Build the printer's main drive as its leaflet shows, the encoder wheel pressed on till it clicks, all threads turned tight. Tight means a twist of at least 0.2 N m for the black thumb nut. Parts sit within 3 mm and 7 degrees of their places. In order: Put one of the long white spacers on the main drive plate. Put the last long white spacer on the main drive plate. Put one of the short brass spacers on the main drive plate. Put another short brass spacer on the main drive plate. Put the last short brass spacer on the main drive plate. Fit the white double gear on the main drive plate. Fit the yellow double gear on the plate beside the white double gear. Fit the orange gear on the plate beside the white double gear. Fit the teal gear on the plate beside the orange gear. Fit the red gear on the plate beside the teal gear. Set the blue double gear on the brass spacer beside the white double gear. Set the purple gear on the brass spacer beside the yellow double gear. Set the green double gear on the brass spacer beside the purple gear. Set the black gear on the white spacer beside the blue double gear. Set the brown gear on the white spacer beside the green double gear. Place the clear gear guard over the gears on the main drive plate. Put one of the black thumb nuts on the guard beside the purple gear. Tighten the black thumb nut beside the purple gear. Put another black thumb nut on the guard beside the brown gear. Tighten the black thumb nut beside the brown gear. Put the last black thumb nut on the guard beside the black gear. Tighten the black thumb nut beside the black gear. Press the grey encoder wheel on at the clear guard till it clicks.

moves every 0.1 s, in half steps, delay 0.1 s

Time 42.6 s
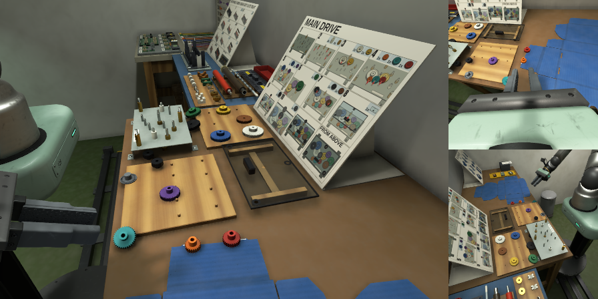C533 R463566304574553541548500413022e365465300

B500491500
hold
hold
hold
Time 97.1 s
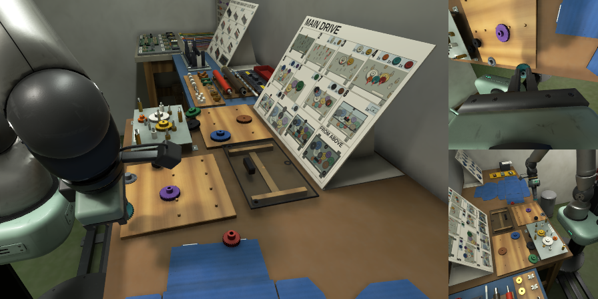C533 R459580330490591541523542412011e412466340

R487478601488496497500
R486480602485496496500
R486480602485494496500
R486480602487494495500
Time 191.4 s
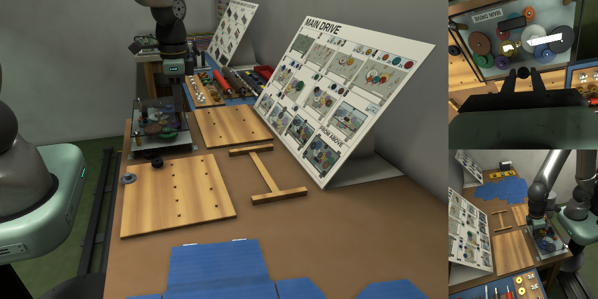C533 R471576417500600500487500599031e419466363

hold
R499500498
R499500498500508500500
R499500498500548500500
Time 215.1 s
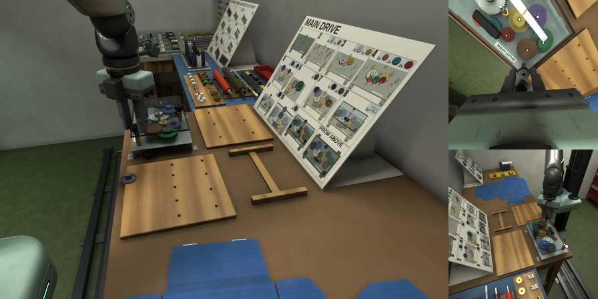C533 R450576386500600500594500466031e437471309

R502500499500390500500
R499500498500392500500
R500500500502392499500
R500500500502392499500
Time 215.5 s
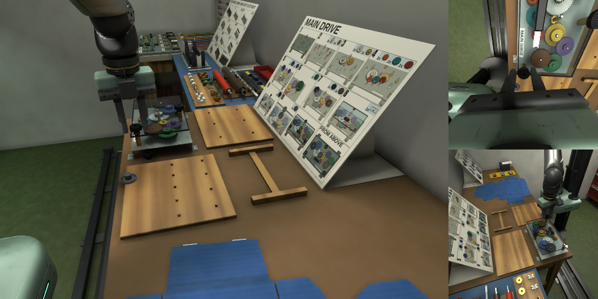C533 R450576386500600500592500538031e442472308

R500500500500390500500
R500500500499390498500
R500500500500392500500
R500500500500392500500
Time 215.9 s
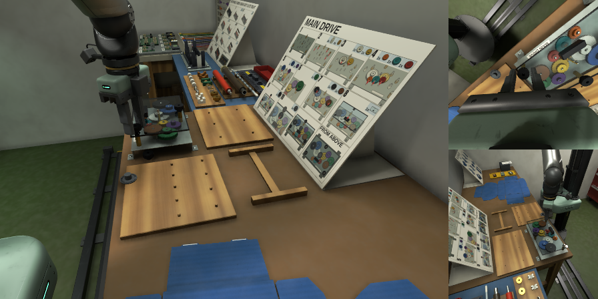C533 R450576386500600500523500597031e448474306

R503500501500392500500
R500500500500398500500
R500500500500438500500
R499500498500480500500
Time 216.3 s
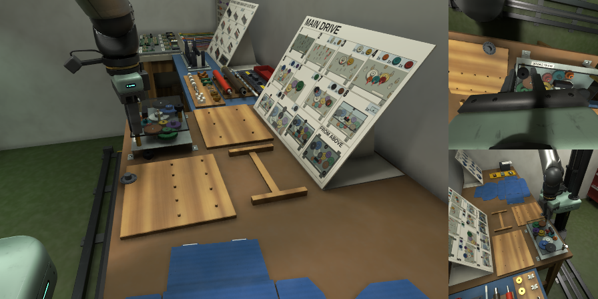C533 R450576386500600500445500584031e456478305

hold
hold
R501500502500500500490
hold
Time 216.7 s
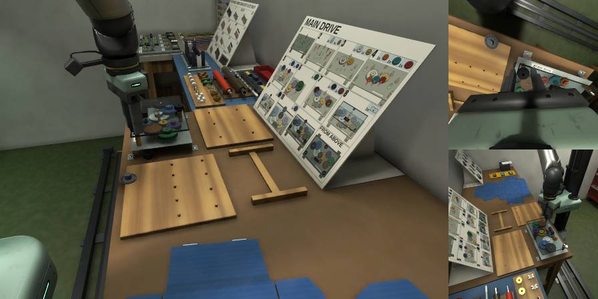C533 R450576386500600500438500578031e457478304

hold
hold
R500500500500508500500
R500500500500546500500
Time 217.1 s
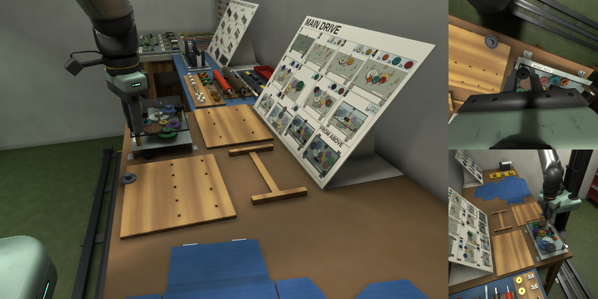C533 R450576386500600500438500578025e457478305

R498500501500588500500
R498502501500606500500
R500502500500608500500
R500502500500610500500
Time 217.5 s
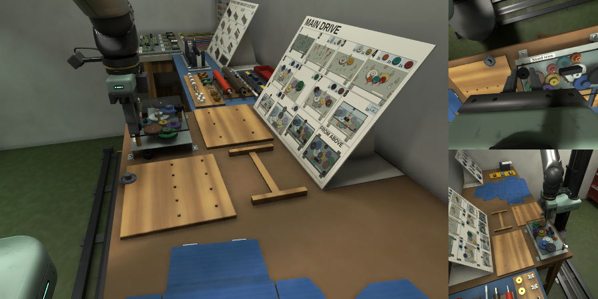C533 R450576386500600500499500600025e451475306

R500502500500610500500
R500502500500608500500
R500502500500608500500
R499502498500610500500
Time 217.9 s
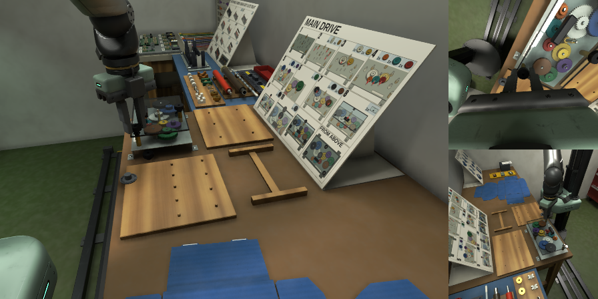C533 R451576386500600500574500567025e443473307

R499502498500610500500
R497502499500608500500
R497502499500608500500
R497502499501610502500
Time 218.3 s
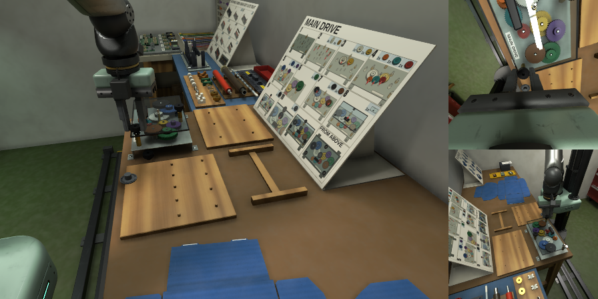C533 R451576386501600500600499490025e438471309

R497502499501610502500
R497502499499608503500
R497502499499608503500
R497502499500608500500
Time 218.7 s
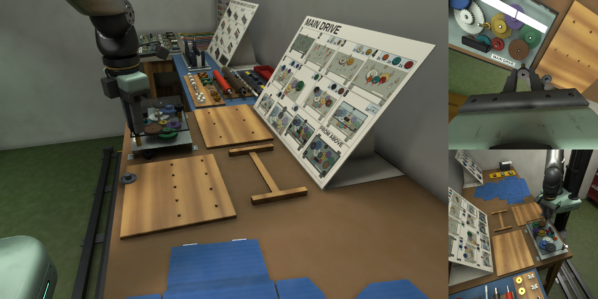C533 R451576386500600500559500419025e433471310

R496502500500608500500
R496502500501610502500
R496502500501610502500
R496502500501608502500
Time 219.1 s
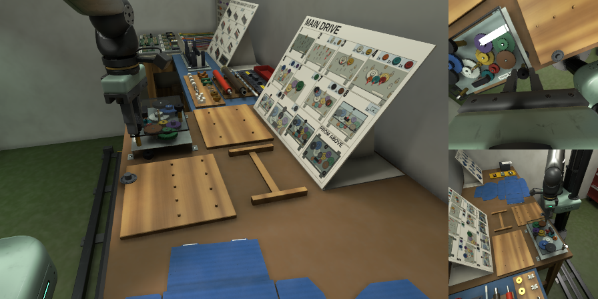C533 R451576386501600500490500401025e430470311

R496502500501608502500
R496502502501608502500
R496502502501608502500
R496502502501608502500
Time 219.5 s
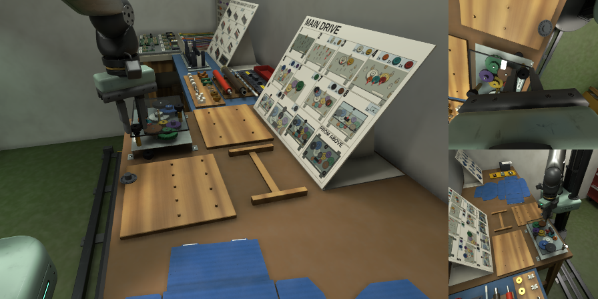C533 R451576386500600500419501441025e426470313

R496502502500602500510
R496502502500564500507
R498502501500514500500
R502500499500456500500
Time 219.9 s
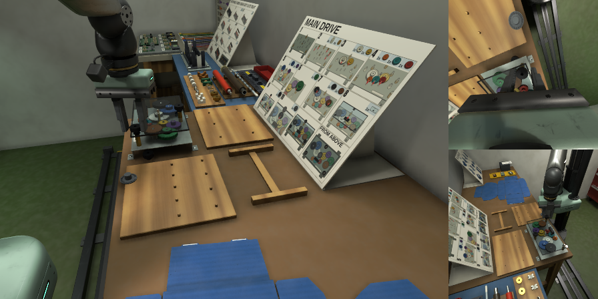C533 R450576386501600500400501506032e423470314

R500500500500410500500
R500500500500394500500
R500500500500392500500
R502500499500390500500
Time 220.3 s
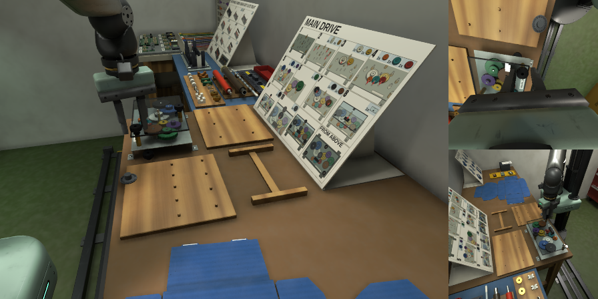C533 R450576386500600500417501444032e426470313

R500500500500390500500
R500500500500392500500
R500500500500392500500
R502500499500390500500e523504493
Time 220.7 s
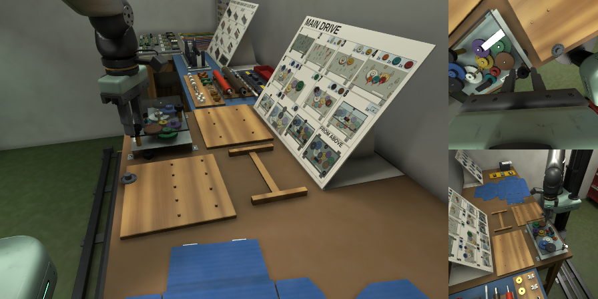C533 R450576386500600501486501401032e429470312

R500500500500390500500
R501500502500392500500
R500498500500392500500
R500500500500392500500
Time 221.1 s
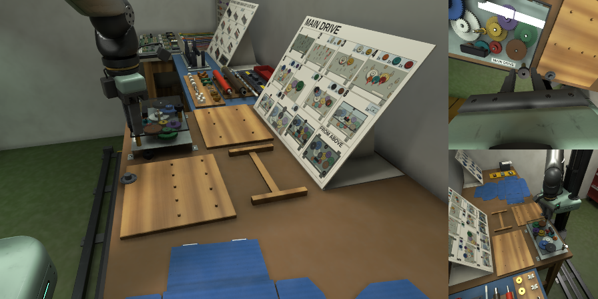C533 R450576386500600500564500423032e433471310

R500500500499390498500
R500500500499390498500
R502500499500390500500
R500500500500392500500
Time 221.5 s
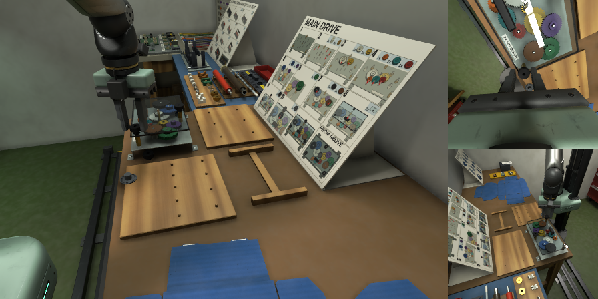C533 R450576386500600500600500497032e437472309

R500500500500392500500
R500500500500392500500
R502500499500390500500
R500500500500390500500
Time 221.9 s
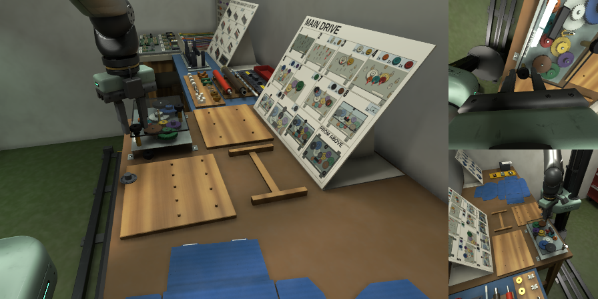C533 R451576386500600500576500565032e443473308

R500500500500392500500e536512492
R500500500500392500500
R500500500500392500500
R500500500500390500500
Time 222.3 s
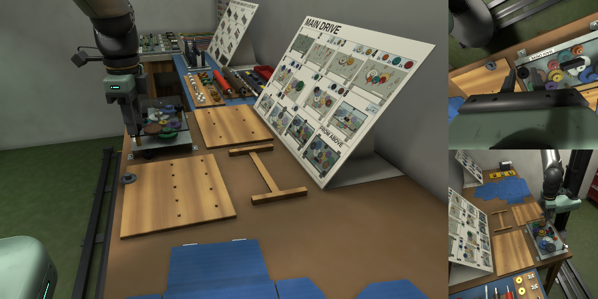C533 R451576386500600500493500600032e450475306

R502500499500398500500
R500500500500438500500
R498500501500480500500
hold
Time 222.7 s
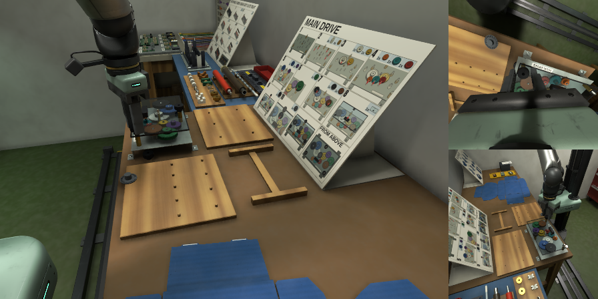C533 R451576386500600500438500579032e457478305

hold
R500500500500500500489
hold
hold
hold
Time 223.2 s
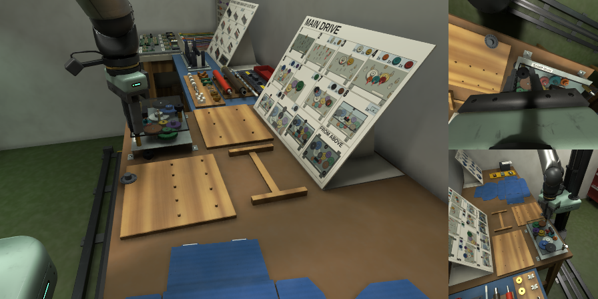C533 R451576386500600500438500578025e457478305

R500500500500508500500
R500500500500548500500
R500500500500588500500
R500500500500606500500
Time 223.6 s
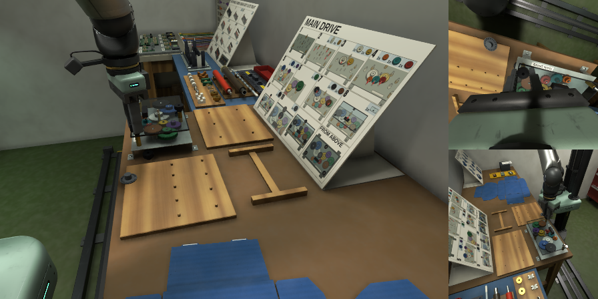C533 R451576386500600500451500587025e455477305

R500500500500608500500
R500500500500608500500
R500502500500610500500
R498502501500610500500
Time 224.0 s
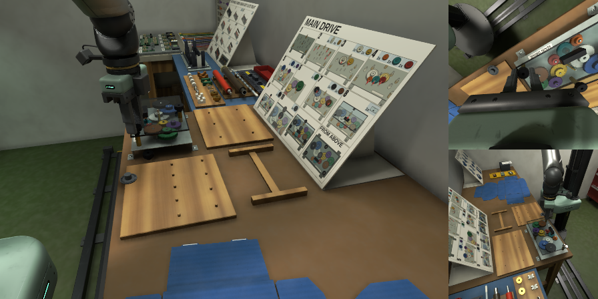C533 R451576386500600500520500598025e447474307

R498502501500608500500
R498502501500608500500
R498502501500610500500
R498502501500610500500
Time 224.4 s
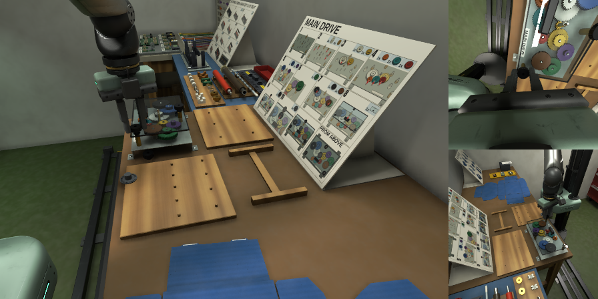C533 R451576386500600500591500541025e441472308

R498502501500608500500
R498502501500608500500
R498502501500608500500
R498502501500608500500
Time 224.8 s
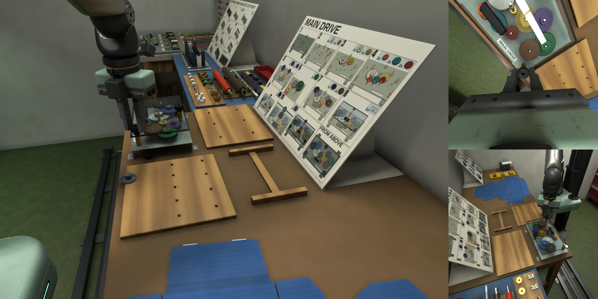C533 R451576386500600500591500460025e436471310

R498502501500608500500
R498502501500610500500
R498502501500610500500
R498502501500608500500
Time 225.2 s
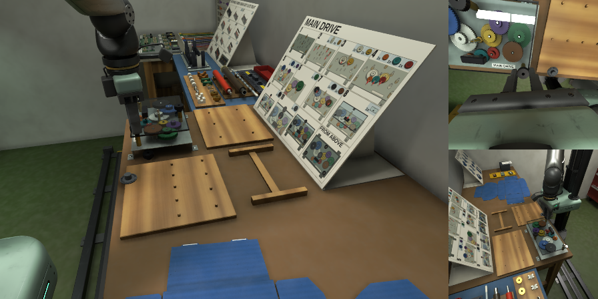C533 R451576386500600500531500405025e432471311

R498502501500608500500
R498502501501610502500
R498502501501610502500
R498502501500608500500
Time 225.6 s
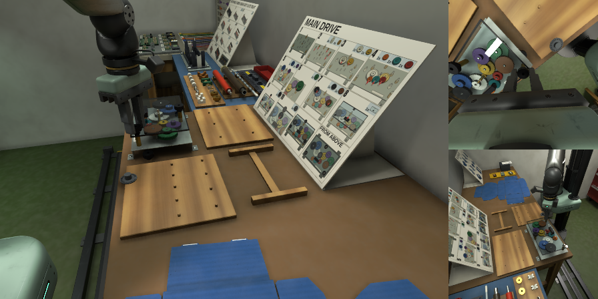C533 R451576386500600500460500408025e428470312

R498502501500608500500
R498502501500610500500
R498502501500602500510
R498502501500562500507
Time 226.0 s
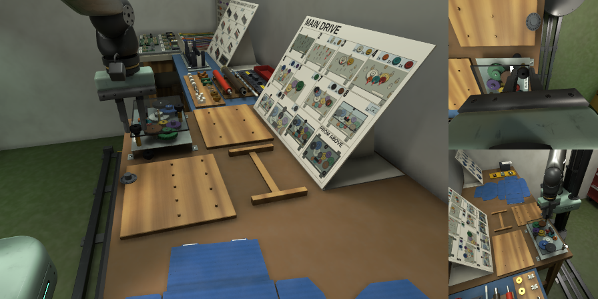C533 R451576386500600500402500479025e425470313

R498502501500522500500
hold
R502500499500492500500
R500500500500452500500
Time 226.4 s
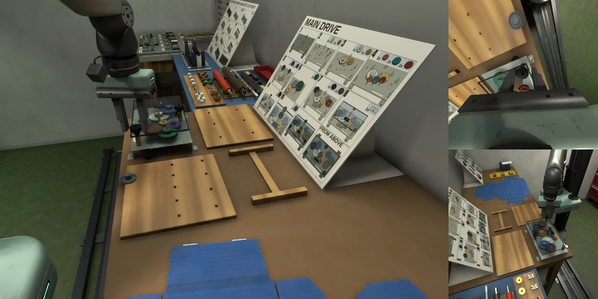C533 R450576386500600500400500507035e423470314

R500500500500412500500
R500500500500394500500
R500500500500390500500
R500500500500390500500
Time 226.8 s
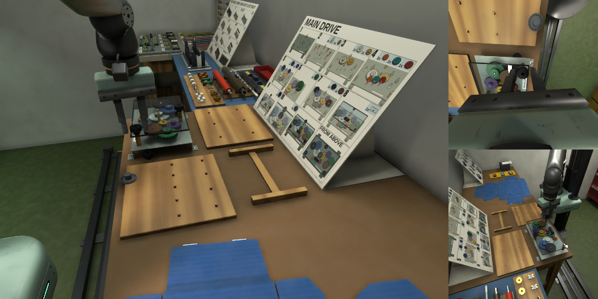C533 R450576386500600500412500453032e426470313

R500500500500392500500
R502500499500392500500
R500500500500392500500
R500500500500390500500
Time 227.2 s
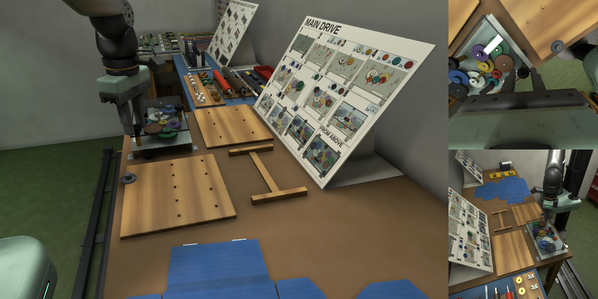C533 R451576386500600500476500403032e429470312

R500500500500390500500
R500500500500392500500
R500500500500392500500
R500500500500390500500e525504493
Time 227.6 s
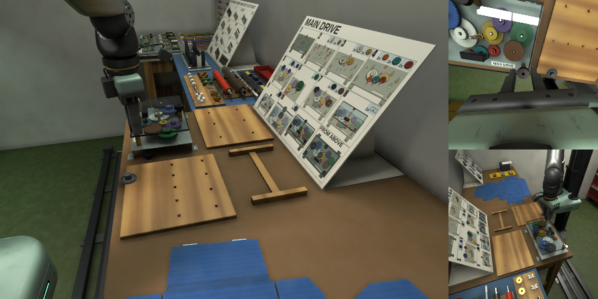C533 R450576386500600500556500417032e433471311

R500500500500390500500
R502500499500390500500
R500500500500392500500
R500500500500392500500
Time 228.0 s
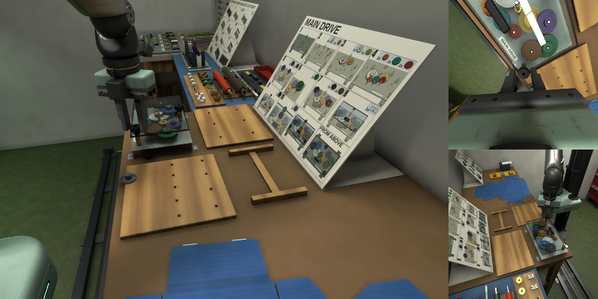C533 R450576386500600500599500487032e438472309

R500500500502390499500
R500500500502392499500
R500500500500392500500
R500500500499390498500
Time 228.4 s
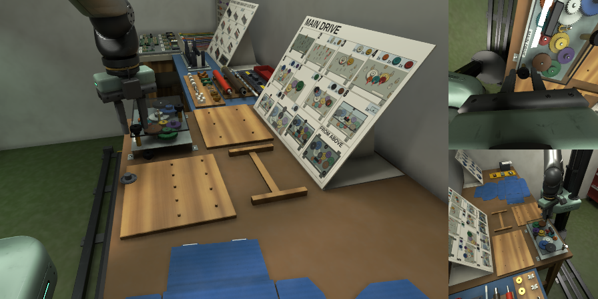C533 R450576386500600501583500556032e443473307

R502500499499390498500
R500500500500392500500
R501500502500392500500
R500500500500392500500e544518490
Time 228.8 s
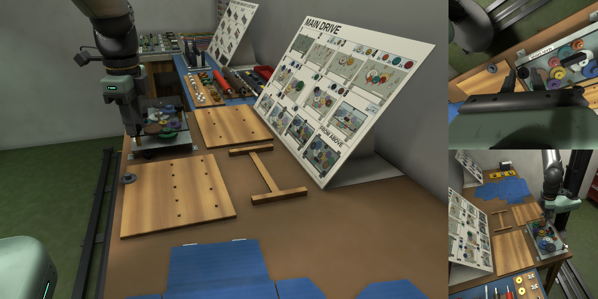C533 R451576386500600500503500600032e449475306

R500500500500400500500
R502502499500438500500
R498502501500478500500
R498500501
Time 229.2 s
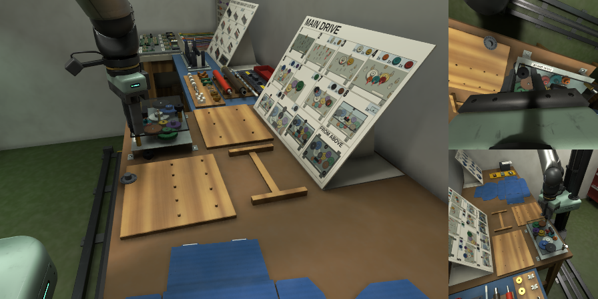C533 R451576386500600500439500579032e457478305

hold
R500500500500502500489
hold
hold
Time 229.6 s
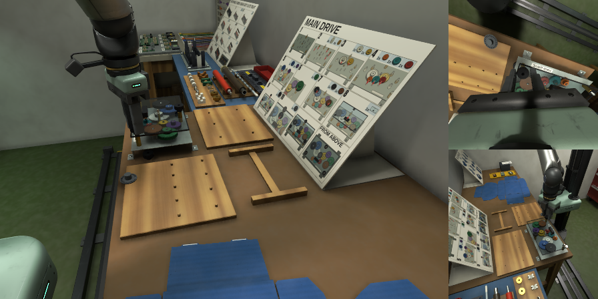C533 R451576386500600500438500579025e457479305

hold
R500500500500508500500
R500500500500546500500
R498500501500588500500
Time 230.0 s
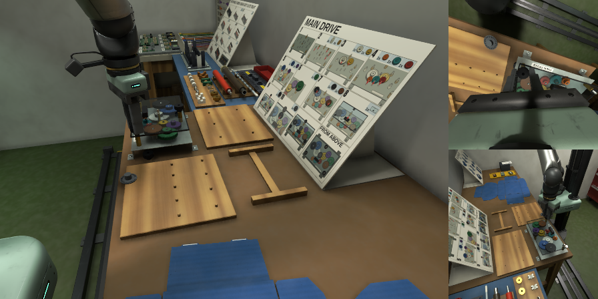C533 R451576386500600500444500583025e457478305

R498500501500604500500
R498500501500608500500
R498500501500610500500
R498500501500610500500
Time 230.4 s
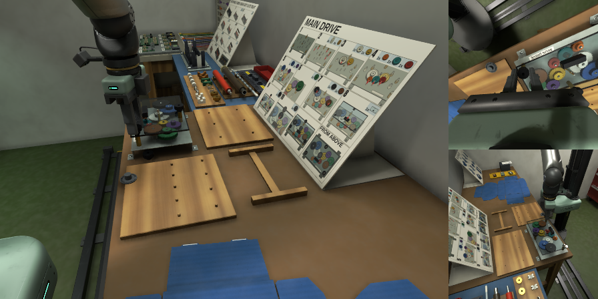C533 R451576386500600500520500598025e449475306

R498500501501608502500
R498500501501608502500
R498500501500610500500
R498500501500610500500
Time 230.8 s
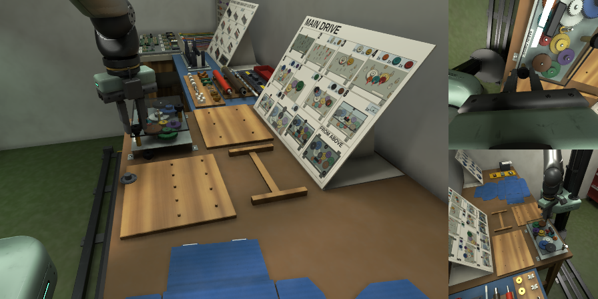C533 R451576386500600500586500551025e442473308

R498500501500608500500
R498500501500608500500
R498500501500610500500
R498500501500610500500
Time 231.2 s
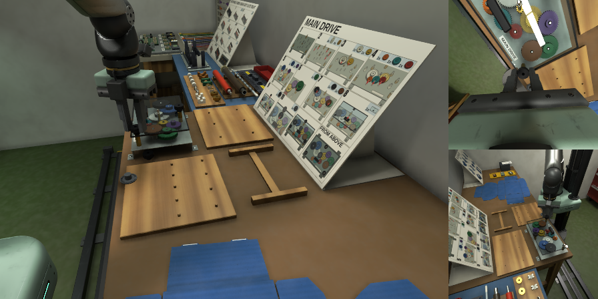C533 R451576386500600500595500470025e437471309

R498500501500608500500
R498502501500608500500
R498502501501610502500
R498502501501610502500
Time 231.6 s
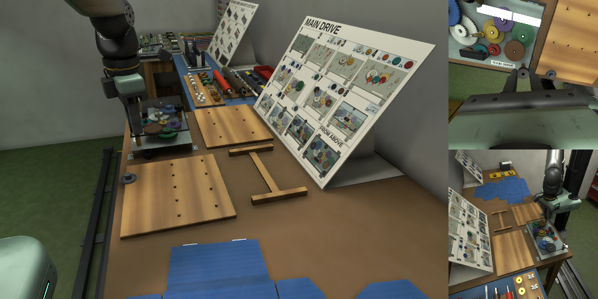C533 R451576386500600500541500409025e433471311

R498502501500608500500
R498502501500608500500
R498502501501610502500
R498502501501610502500
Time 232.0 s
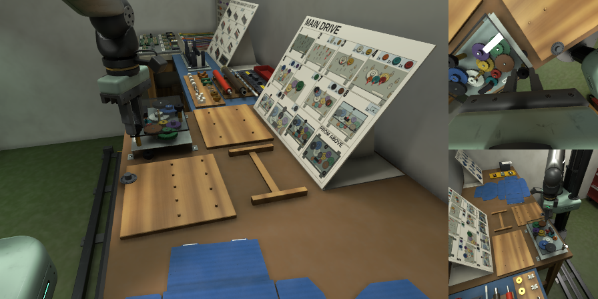C533 R451576386500600500460500408025e429470312

R498502501500608500500
R498502501500608500500
R498502501500610500500
R498502501500602500510
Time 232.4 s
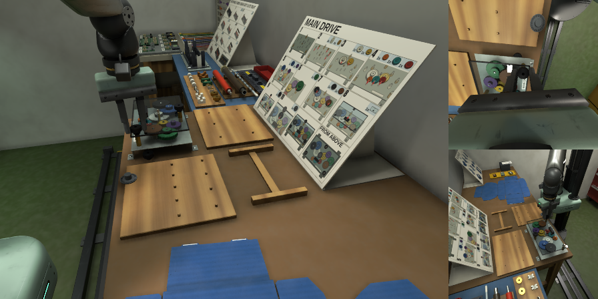C533 R451576386500600500405500469024e425470313

R498502501500562500507
R498502501500520500500
R502500499
R502500499500492500500
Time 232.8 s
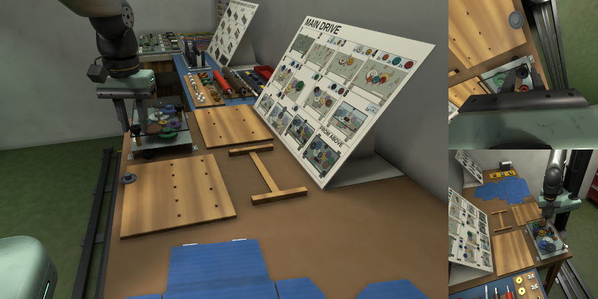C533 R450577386500600500400500507031e423470314

R500500500500454500500
R500500500500412500500
R500500500500394500500
R500500500500392500500
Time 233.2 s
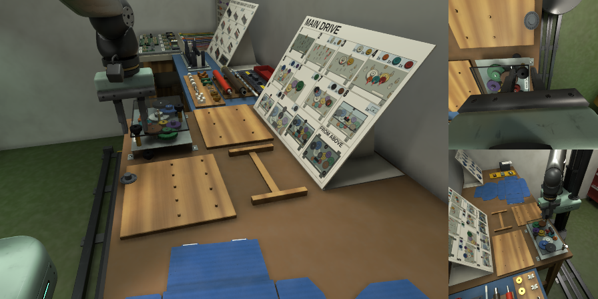C533 R450577386500600500407500462031e425470313

R500500500500390500500
R502500499500390500500
R502500499500390500500
R500500500500392500500
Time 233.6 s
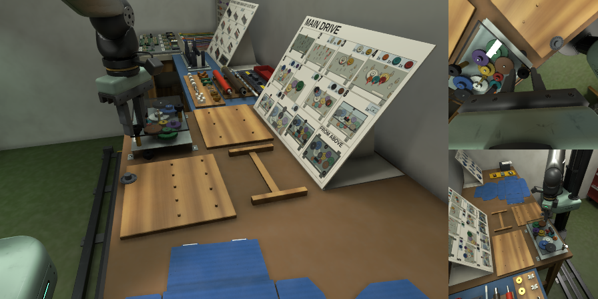C533 R451577386500600500457500410031e428470312

R500500500500392500500
R500500500500390500500
R500500500500390500500
R500498500500392500500
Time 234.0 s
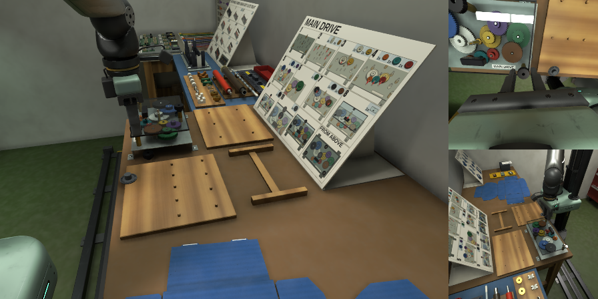C533 R451577386500600500548500412031e432471311

R500498500500392500500
R500500500500392500500
R500500500500390500500e525504493
R500500500500390500500
